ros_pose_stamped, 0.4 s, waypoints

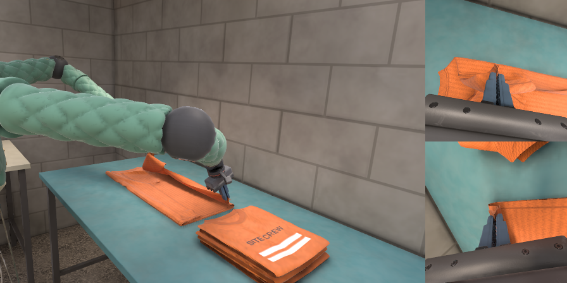R 873 -348 857, 45 0 -89, -89 0 -45, 4. L 828 160 940, 64 0 -77, 0 -100 0, 3. Base. Camera 47 -1157 1343, 66 72 -22, 75 -66 6
right_pose: {position: {x: 0.8734, y: -0.3481, z: 0.8569}, orientation: {x: -0.688, y: 0.688, z: -0.163, w: 0.163}}
right_gripper: {position: 0.0036}
left_pose: {position: {x: 0.8280, y: 0.1596, z: 0.9400}, orientation: {x: -0.941, y: 0.003, z: -0.339, w: 0.000}}
left_gripper: {position: 0.0030}
base: {forward: 0.0000, left: 0.0000, turn_left: 0.000}

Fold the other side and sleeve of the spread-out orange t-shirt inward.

right_pose: {position: {x: 0.8597, y: -0.3480, z: 0.8470}, orientation: {x: -0.682, y: 0.682, z: -0.187, w: 0.186}}
right_gripper: {position: 0.0000}
left_pose: {position: {x: 0.7884, y: 0.1611, z: 0.9024}, orientation: {x: -0.931, y: 0.003, z: -0.365, w: 0.000}}
left_gripper: {position: 0.0000}
